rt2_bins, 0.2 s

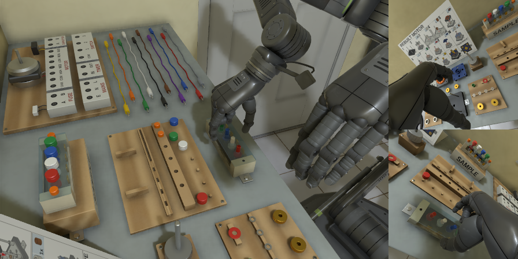R 496 -226 58, -1 0 -100, 98 -18 -1, 40, tips 15 9 125, 15 84 126, 6 44 74, -10 41 63, -21 39 59. L 531 12 240, 0 0 -100, -100 0 0, 96, tips 15 12 123, 21 -106 124, 4 -106 125, -13 -107 122, -28 -104 102. Camera 825 158 517, -39 -63 -67, -86 51 2

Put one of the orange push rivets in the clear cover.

0 128 127 138 128 128 128 149 128 128 128 128 128 128 128 128 128 128 128 129 128 128 128 128 128 128 128 128 128 0 128 128 128 128 128 128 128 128 128 128 128 128 128 128 128
